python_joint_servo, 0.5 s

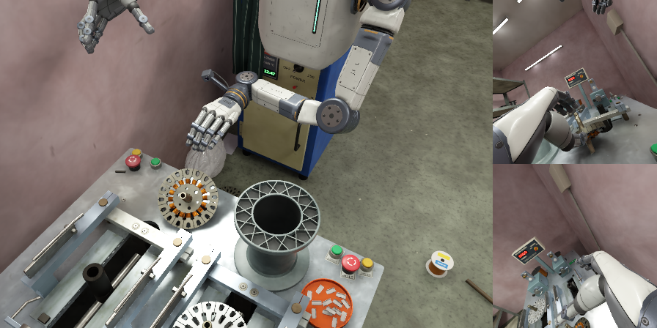R joints -30 77 49 141 -126 53 -59, 437 -227 386, 61 69 -39, 74 -67 -5, 96, tips 15 -12 123, 21 106 124, 4 106 125, -13 107 122, -28 104 102. L joints 36 2 -101 93 -55 -102 106, 402 -94 122, 82 -8 -57, -57 -17 -80, 50, tips 15 -14 124, 21 -79 125, 4 -79 125, -13 -79 121, -27 -81 110. Torso joints 628. Camera 945 332 843, -58 -31 -76, -49 87 2
right.servo_j([-0.526, 1.350, 0.851, 2.466, -2.199, 0.917, -1.026])
right.gripper.move(0.096)
right.move_thumb(0.015, -0.012, 0.123)
right.move_index(0.021, 0.106, 0.124)
right.move_middle(0.004, 0.106, 0.125)
right.move_ring(-0.013, 0.107, 0.122)
right.move_little(-0.028, 0.104, 0.102)
left.servo_j([0.632, 0.033, -1.771, 1.628, -0.966, -1.785, 1.851])
left.gripper.move(0.050)
left.move_thumb(0.015, -0.014, 0.124)
left.move_index(0.021, -0.079, 0.125)
left.move_middle(0.004, -0.079, 0.125)
left.move_ring(-0.013, -0.079, 0.121)
left.move_little(-0.027, -0.081, 0.110)
torso.move(0.628)

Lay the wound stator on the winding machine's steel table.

right.servo_j([-0.528, 1.349, 0.850, 2.467, -2.202, 0.916, -1.025])
left.servo_j([0.550, 0.031, -1.535, 1.936, -0.854, -1.765, 1.488])
left.move_little(-0.027, -0.082, 0.109)
